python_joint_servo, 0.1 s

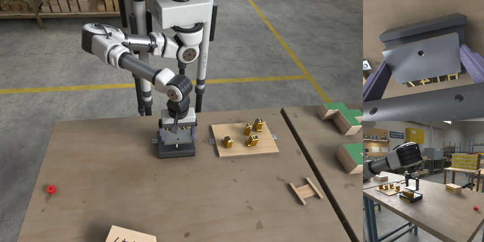R joints 93 107 -84 130 -74 83 52, 565 -153 946, 0 0 -100, -25 -97 0, 100. Torso joints 612. Base. Camera 1070 -355 1623, -62 26 -74, 36 93 3
arm.servo_j([1.618, 1.863, -1.469, 2.274, -1.286, 1.455, 0.905])
arm.gripper.move(0.100)
torso.move(0.612)
base.move(0.000, 0.000, 0.000)

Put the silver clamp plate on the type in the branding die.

arm.servo_j([1.623, 1.867, -1.467, 2.277, -1.285, 1.459, 0.906])
arm.gripper.move(0.090)
